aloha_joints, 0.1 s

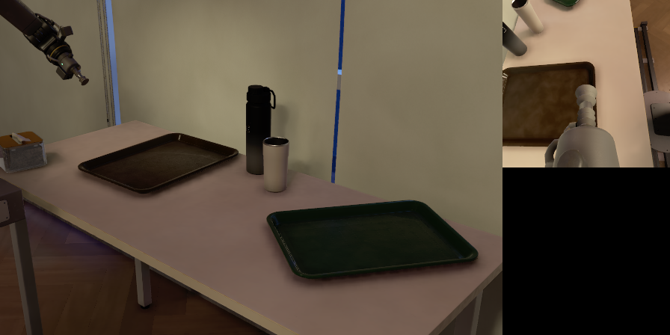R joints -32 13 -8 114 -51 80 -55, 454 11 1043, 10 -81 -57, -98 -17 6, 40. Torso joints 437. Base. Camera -440 -1397 1436, 69 62 -37, 67 -74 0
[-0.557, 0.235, -0.142, 1.992, -0.890, 1.392, -0.969, 1.00, 0.437, 0.000, 0.000, 0.000]

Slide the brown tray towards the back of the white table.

[-0.557, 0.235, -0.142, 1.992, -0.890, 1.392, -0.969, 1.00, 0.437, 0.000, 0.000, 0.000]
